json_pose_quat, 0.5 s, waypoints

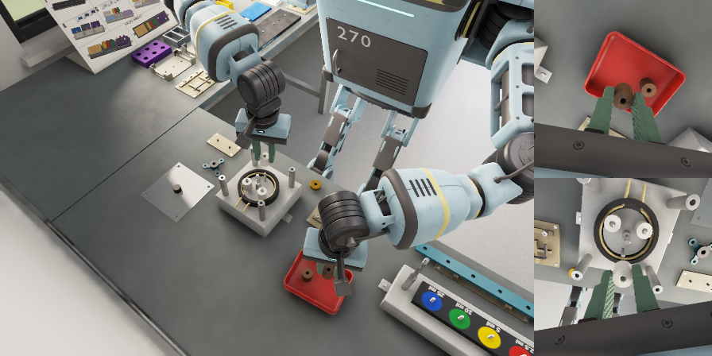R 460 -70 154, 0 -1 -100, 41 -91 1, 23. L 584 188 83, 0 0 -100, 38 -92 0, 23. Base. Camera 872 272 781, -46 -38 -80, -60 80 -3
{"right": {"position": [0.460, -0.070, 0.154], "rotation": [0.004, 0.978, 0.210, 0.000], "gripper": 0.023}, "left": {"position": [0.584, 0.188, 0.083], "rotation": [0.001, 0.981, 0.195, 0.000], "gripper": 0.023}, "base": [0.000, 0.000, 0.000]}

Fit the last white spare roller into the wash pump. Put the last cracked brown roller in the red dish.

{"right": {"position": [0.461, -0.072, 0.150], "rotation": [0.002, 0.977, 0.215, 0.000], "gripper": 0.000}, "left": {"position": [0.588, 0.201, 0.071], "rotation": [0.000, 0.981, 0.196, 0.002], "gripper": 0.000}}
